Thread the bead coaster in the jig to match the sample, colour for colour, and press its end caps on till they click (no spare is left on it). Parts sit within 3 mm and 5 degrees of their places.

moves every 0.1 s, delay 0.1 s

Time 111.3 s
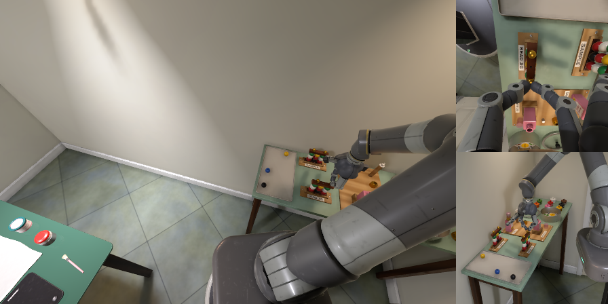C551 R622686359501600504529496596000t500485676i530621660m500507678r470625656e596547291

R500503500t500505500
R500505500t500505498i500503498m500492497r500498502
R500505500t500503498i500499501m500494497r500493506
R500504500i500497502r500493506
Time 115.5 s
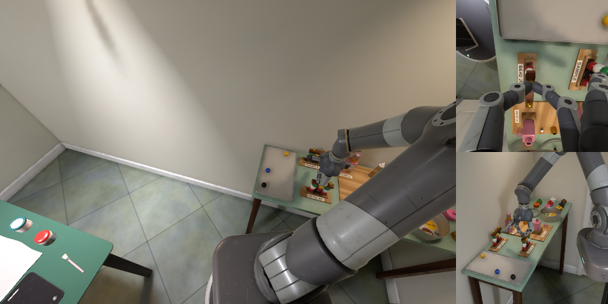C551 R608688364502600504529495596000t500489674i530614666m500508677r470615664e592546297

R500491500t500498500m500498499r500503498
R499486500t500488501i500505496m500513501r500507495
R493478501t500483500i500505496m500523500r500508493
R487471504t500482501i500505496m500522501r500506495
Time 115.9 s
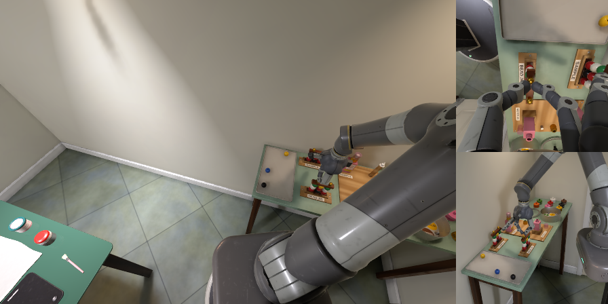C551 R607683364501600504529496596006t500483676i530617664m500512678r470621661e589544295

R479472506i500505496m500514500
R475479506t500493500i500505495r500504496e484489495
R481492505r500502498
R491503503i500504496
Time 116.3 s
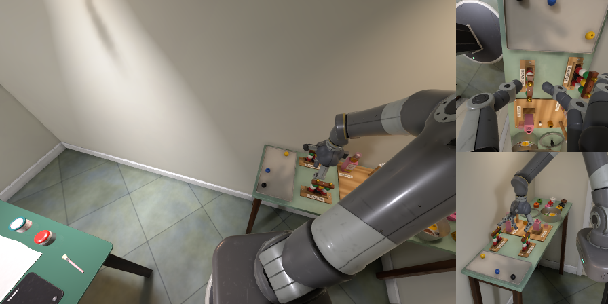C551 R599673366502600504529496596038t500469676i530621660m500530678r470624658e582537292

R497505501i500503497r500503497
Ri500503497r500503497
hold
Ri500503497
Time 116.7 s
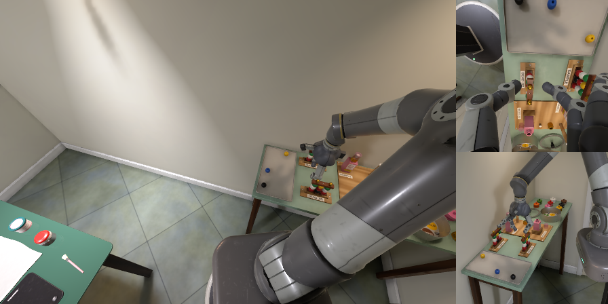C551 R597674366501600504529496596040t500467676i530619662m500531678r470623659e581538293

Ri500503497
Ri500503497
Ri500503497
hold
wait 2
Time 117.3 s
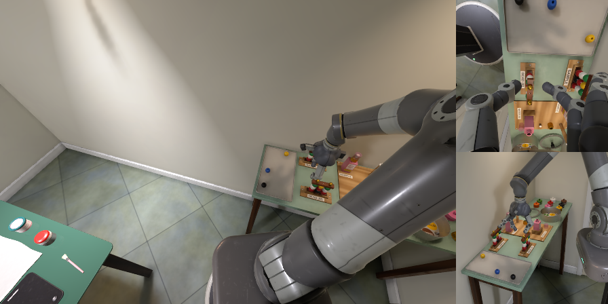C551 R597674366501600504529496596040t500467676i530616665m500531678r470622659e581538292

Ri500506495
hold
hold
Ri500505496
Ri500505496
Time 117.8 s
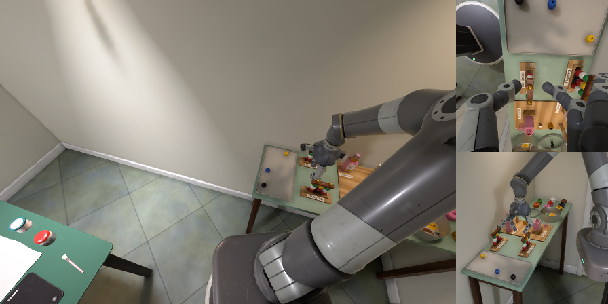C551 R597674366501600504529496596040t500467676i530618663m500531678r470622659e581538293

Ri500505496
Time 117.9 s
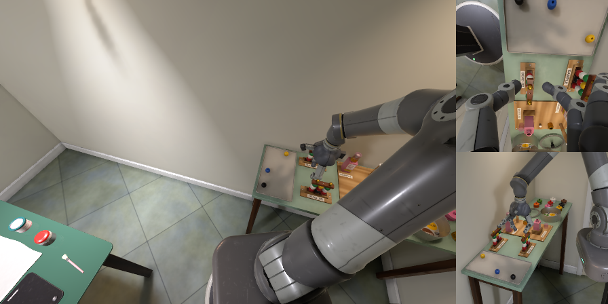C551 R597674366501600504529496596040t500467676i530619662m500531678r470622659e581538293

Ri500504496
done
